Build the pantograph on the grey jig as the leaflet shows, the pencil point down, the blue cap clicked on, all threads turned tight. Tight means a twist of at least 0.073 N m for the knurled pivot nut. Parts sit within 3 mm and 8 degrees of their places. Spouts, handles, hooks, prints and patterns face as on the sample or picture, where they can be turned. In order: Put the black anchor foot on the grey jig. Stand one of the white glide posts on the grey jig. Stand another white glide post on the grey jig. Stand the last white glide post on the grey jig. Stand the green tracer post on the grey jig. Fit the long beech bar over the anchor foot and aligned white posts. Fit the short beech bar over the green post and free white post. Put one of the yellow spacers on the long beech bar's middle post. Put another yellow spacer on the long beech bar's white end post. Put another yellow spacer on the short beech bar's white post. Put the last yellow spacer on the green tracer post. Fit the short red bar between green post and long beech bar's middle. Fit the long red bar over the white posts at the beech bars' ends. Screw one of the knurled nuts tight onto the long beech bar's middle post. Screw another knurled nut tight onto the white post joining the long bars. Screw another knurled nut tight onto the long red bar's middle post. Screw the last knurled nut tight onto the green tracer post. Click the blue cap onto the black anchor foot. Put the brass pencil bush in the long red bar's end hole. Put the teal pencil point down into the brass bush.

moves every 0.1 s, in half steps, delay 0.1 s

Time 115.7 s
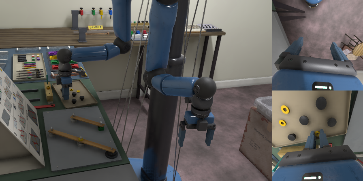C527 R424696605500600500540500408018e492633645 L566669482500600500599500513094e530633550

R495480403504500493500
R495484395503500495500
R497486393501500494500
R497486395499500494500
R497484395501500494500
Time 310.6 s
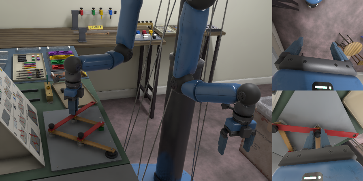C527 R443687555500600500532500595023e495633615 L601669475500600500597500524094e558633539

R500500500500608500500
R500500500500608500500
R500500500500608500500
R500500500500610500500
R500500500500610500500
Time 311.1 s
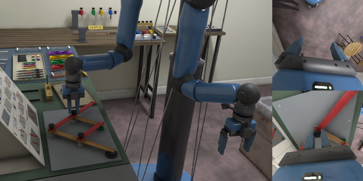C527 R443687555500600500598500520023e495633615 L601669475500600500597500524094e558633539

R500500500500608500500
R500500500500608500500
R500500500500608500500
R500500500500608500500
R500500500500608500500
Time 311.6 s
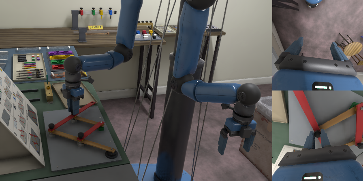C527 R443687555500600500566500425023e494633615 L601669475500600500597500524094e558633539

R500500500500608500500
R500500500500610500500
R500500500499610502500
R500500500499608502500
R500500500500608500500
